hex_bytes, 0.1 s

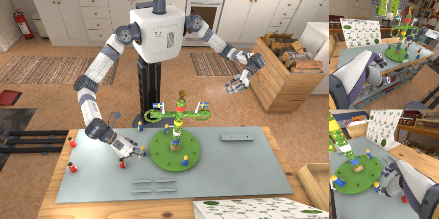R -95 785 488, 50 78 38, 61 0 -79, 37, tips 15 21 125, 24 73 125, 6 73 126, -10 40 66, -22 39 59. L 390 676 829, -72 70 -3, 9 13 99, 36, tips 15 -21 125, 24 -73 125, 6 -72 125, -10 -40 66, -22 -39 59. Base. Camera 891, 3 72 69, 100 -4 0

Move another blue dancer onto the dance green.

7E27FE85A8008008009BE800800800800800800800800800800800800800800800800800800800800800A07800800800800800800800800800800800800800800800800800800
